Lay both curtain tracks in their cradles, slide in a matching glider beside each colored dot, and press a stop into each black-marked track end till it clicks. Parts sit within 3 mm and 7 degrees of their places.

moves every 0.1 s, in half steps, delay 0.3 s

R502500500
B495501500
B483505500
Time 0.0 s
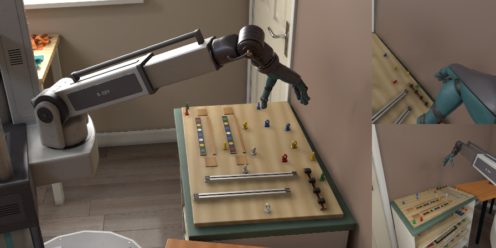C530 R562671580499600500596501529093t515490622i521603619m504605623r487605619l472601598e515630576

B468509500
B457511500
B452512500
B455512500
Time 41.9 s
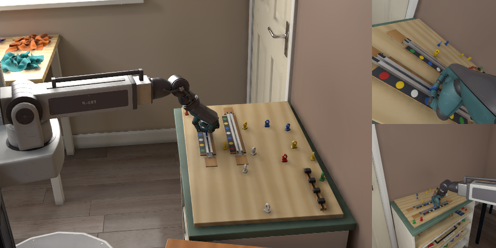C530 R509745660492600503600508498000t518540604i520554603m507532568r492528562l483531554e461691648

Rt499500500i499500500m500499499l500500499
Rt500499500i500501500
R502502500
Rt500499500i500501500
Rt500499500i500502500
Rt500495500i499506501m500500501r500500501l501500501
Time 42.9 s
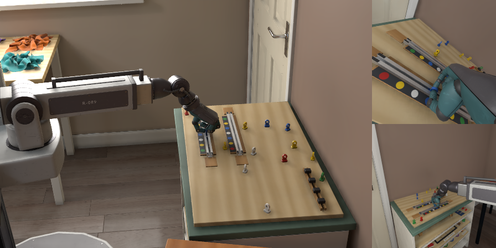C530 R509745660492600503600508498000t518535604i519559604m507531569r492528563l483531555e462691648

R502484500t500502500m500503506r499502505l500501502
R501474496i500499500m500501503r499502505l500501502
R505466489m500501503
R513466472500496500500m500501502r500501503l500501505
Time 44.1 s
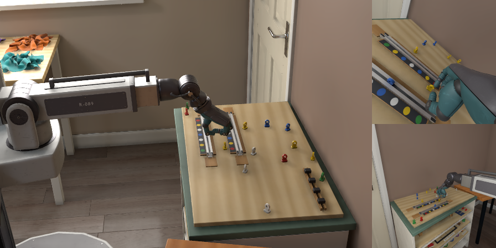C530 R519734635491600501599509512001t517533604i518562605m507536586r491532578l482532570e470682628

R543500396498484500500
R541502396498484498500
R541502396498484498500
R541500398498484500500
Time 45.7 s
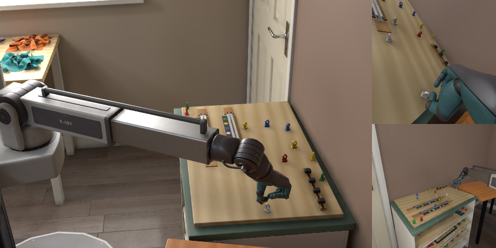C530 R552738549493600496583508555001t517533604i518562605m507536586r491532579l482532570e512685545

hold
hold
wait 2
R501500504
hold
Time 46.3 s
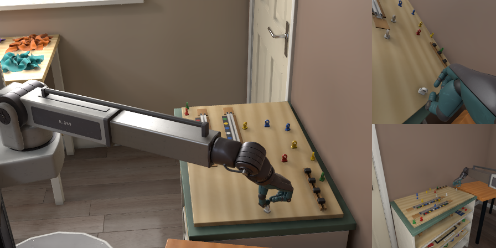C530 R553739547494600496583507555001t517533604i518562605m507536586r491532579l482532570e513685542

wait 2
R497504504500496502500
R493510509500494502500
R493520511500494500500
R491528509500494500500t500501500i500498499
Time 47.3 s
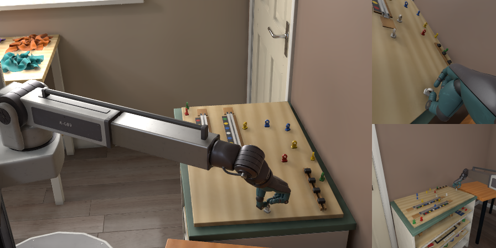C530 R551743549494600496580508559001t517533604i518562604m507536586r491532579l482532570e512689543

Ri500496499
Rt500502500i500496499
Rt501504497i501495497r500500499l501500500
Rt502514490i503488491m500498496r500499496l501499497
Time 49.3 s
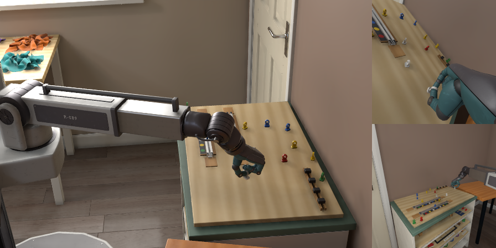C530 R535732575493600497592508538000t518540604i520554603m507532571r492528565l483531557e491680571

R446504596500526500500t505528473
R447512591500524500500
R452522585502524502500
R466534563502518502500
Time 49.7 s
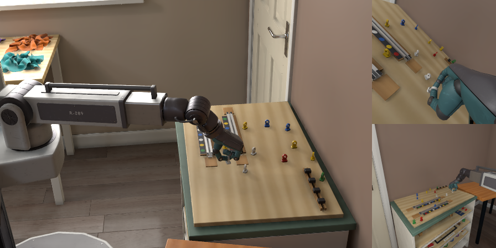C530 R523732596492600499598508518000t518541604i520554603m507532570r492528565l483531556e475680594

R480540537500510500500
R492536517
R499530504t505527474i507476474
R502518500t504524479i506478479m500500499r500500497l500500499
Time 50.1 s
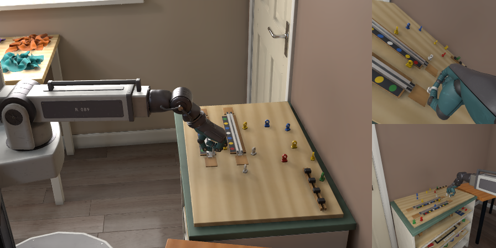C530 R512737614492600500600508501000t518541604i520554603m507532570r492528565l483531556e464684612

R502506500t503521483i505481483m500499497r500500496l500500498
Rt502517487i504484487m500499498
Rt502514489i503486489m500500499r500500498
Rm500501501l501500501
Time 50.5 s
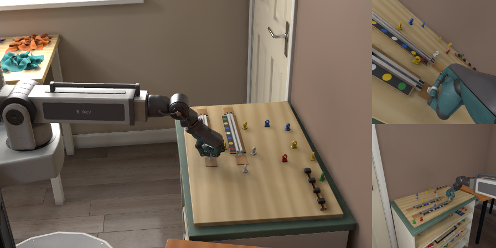C530 R511743616492600500600508499000t518541604i520554603m507532570r492528564l483531556e462689614

hold
Rr500501500l501500502
R502500498
hold
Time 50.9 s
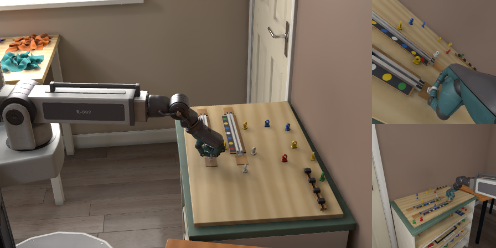C530 R511743616492600500600508499000t518541604i520554603m507532568r492528562l483531554e462689614

hold
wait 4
R501506504500502502500
R501512510
R500512518502502500500
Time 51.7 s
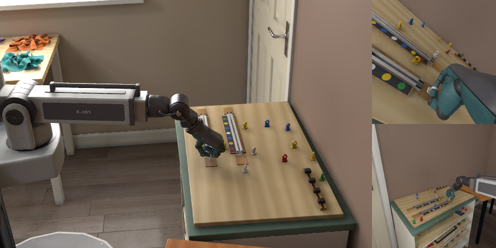C530 R511743616493600500600507499000t518541604i520554603m507532569r492529563l483531555e462689614

R499508524502502500500
R500504528
R500502532t503517487i504484486m500500501
R500502530t503520484i505481483
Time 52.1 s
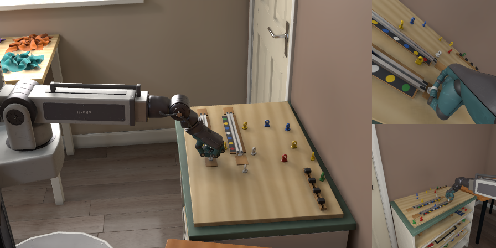C530 R511745619492600501600508498000t518541604i520554603m507532569r492529563l483531555e462690616

R499502524
Rt502516488i504485487m500500499
Rt502517487i504484486
R502502500t502514490i503486489
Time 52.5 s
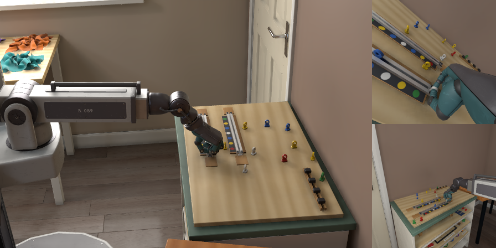C530 R510745625492600501600508497000t518540604i520554603m507532570r492529563l483531555e462690621

hold
Rt503517487i504484486m500500501
R501502508t503520484i505481483
R500502518t503523481i505479480
R500502534t504525477i506478477
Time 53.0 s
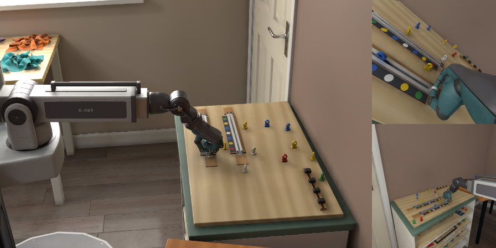C530 R510745627492600501600508497000t518540604i520554603m507532569r492529563l483531555e462691622

R498502549500502500500t505527474i507476474
R498502563t505528472i507475472
R497502573500502502500
R496502567
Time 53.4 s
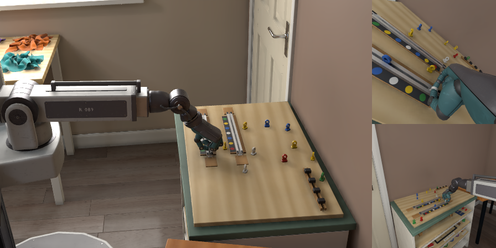C530 R510745631492600501600508497000t518541604i520554603m507532570r492529563l483531555e462690625

R497502557500502500500
R499502538
R501502522
R501502510
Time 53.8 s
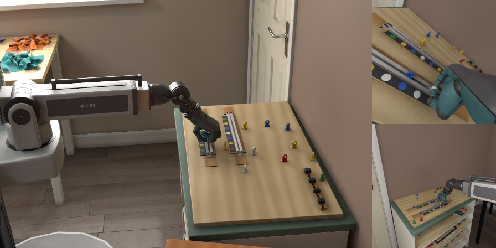C530 R509745645491600500600509496000t518541604i520554603m507532570r492529563l483531555e461690637

hold
hold
hold
Rt502517488i503485488r500500499l500500501
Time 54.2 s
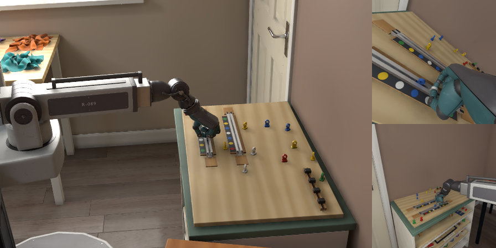C530 R509745651492600500600508495000t518541604i520554603m507532570r492529563l483531555e461690642

Rt500501500i500501500r500500501l501500500
Rt500499500r499500500l501500500
Rr500500499l501500500
Rt500498500i500501500r500500499l499500500
Rt500498501
Rt500495500i499505501m500500501r500500501l500500501
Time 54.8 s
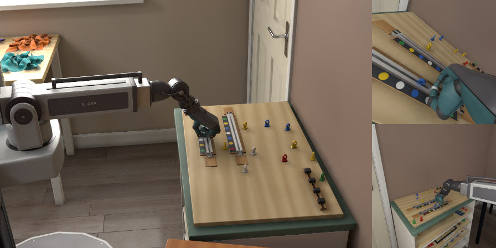C530 R509745651492600500600508495000t518540604i520555603m507532570r492529564l484531555e461690642

Rt500494501i498507502m500501508r499501507l500500506
Ri499506501m500502509r499501506l500500510
Rt500499500m499503511r500500506l500500506
Rt500500499r500501507l500501507
Rm500502504r499502506l500501506
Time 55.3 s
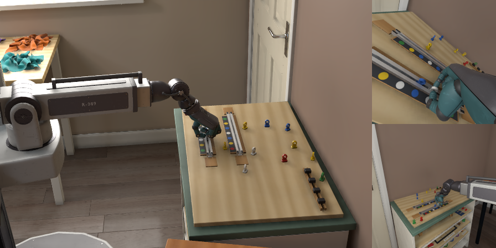C530 R509745651492600500600508495000t517535604i519560604m507532572r492529566l483531557e461691642

R502494500m500501503l500501506
R502482500m500501503r500501502l500501502
R504474498r500500501l500501502
R507472493m500501502l500501502
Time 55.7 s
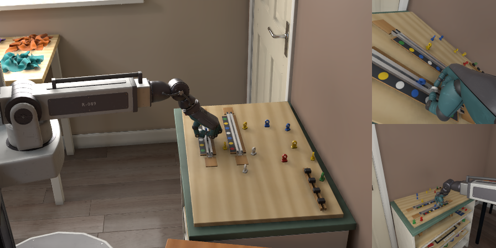C530 R509745651492600500600508495001t518534604i519563604m506535583r492530575l482531567e461691642

R522478479500496500500
R541484458500492500500
R553492445500490500500m500500501l500500501
R557500440500490498500
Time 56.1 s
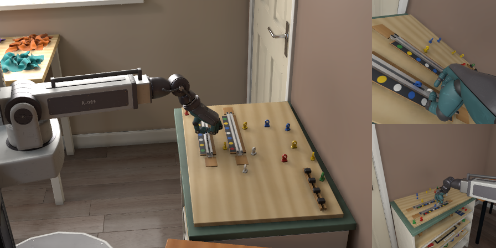C530 R509740650492600500600508495001t518533604i519563604m506536586r491531578l482532570e462687642

R548504450500492498500
R532506466
R518504482500498500500
hold
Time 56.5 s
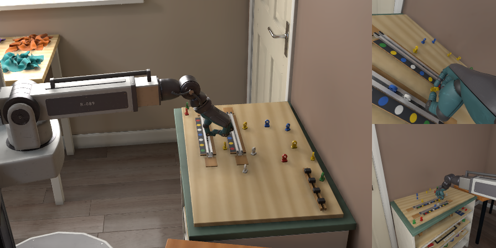C530 R520738640492600500600508502001t518533604i519563604m506536587r491531578l482532570e472685632

hold
hold
R502508502500498500500
R502514504500496498500
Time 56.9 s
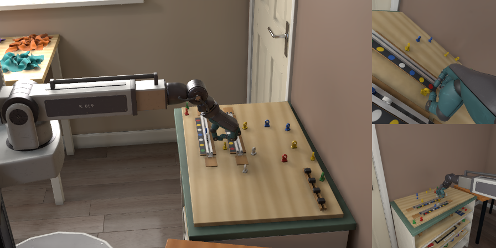C530 R524739635492600500600508505001t518533604i519563604m506536587r491531578l482532570e476685628

R504522503498496498500
R504528503498496500500t500501500i500499500
R502526504t500505500i500496499
R500518502
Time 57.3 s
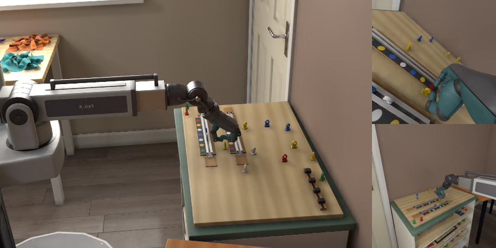C530 R524740635493600500600507506001t518533604i519563604m506536587r491531578l482532570e476687628

R500508500i501496499
Ri501496499
Rt500501500i501496499
Rt500501500i500496499
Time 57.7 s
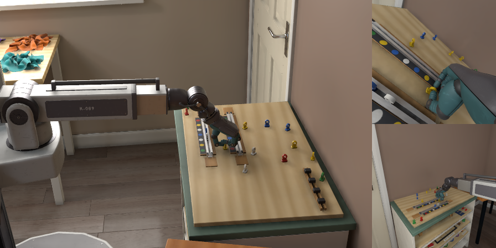C530 R525745636493600499599507508000t518537604i519560604m506536587r491531578l482532570e477691628

Rt500503500i500496499
Rt501503497i501496498m500500499r500500499l501500500
Rt502512491i503490493m500498496r500499496l501499497
Rt502514489i503488491l502499496
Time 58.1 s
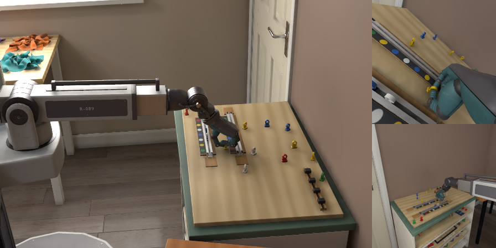C530 R525746636493600499599507508000t517539604i520556603m506536587r491531578l482532570e476691628

R502498500t502513491m500498496r500499496
R502490500t502515491i503487491m500498496r500499496l502500496
R500478498m500498496r500499496l501499496
R497464492m500499496r500499496l501499496
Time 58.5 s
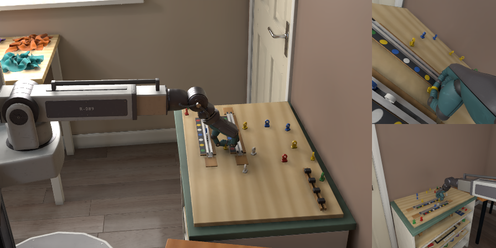C530 R525746636493600499599507508000t518540603i520554602m507535584r491531576l482531568e476691628

R490454485500502500500i503487490m500499496r500499496l501499496
R475462465500506500500m500499496r500499496
R463476444500508500500m500499496r500499496l500500498
R453494433500510500500m500499496r500499496l500501498
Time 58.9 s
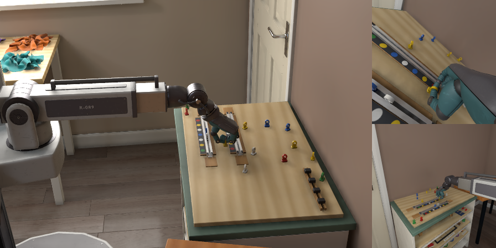C530 R524741635493600499599507508000t518541603i520554603m507533579r492529572l483530563e476687628

R453508431500510502500t502516488i504485488m500500496r500500496
R465524448500508502500t502519485i504483485l500501499
R480536470t503522482i505481482m500501498r500500497
R492536487t503521483m500501497r500500497l500500499
